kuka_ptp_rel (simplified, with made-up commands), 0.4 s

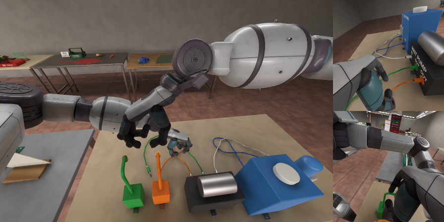R joints 112 47 -91 135 123 -52 2, 319 26 1255, -38 4 -93, 9 100 0, 10, tips 24 37 134, 26 80 135, 9 55 93. L joints 96 27 -114 108 98 -31 4, 459 -124 941, -36 -4 -93, -27 96 7, 13, tips 24 -34 133, 26 -82 135, 9 -54 93. Torso joints 558. Base. Camera 126 -9 1547, 75 -9 -65, -11 -99 0

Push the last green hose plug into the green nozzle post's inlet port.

R: PTP_REL {A1 0.01, A2 -0.10, A3 -0.04, A4 -0.02, A5 -0.05, A6 0.04, A7 0.08}
R: GRIP(9.7)
L: PTP_REL {A1 -2.16, A2 8.81, A3 0.96, A4 -1.72, A5 5.86, A6 -2.90, A7 -12.43}
L: GRIP(13.3)
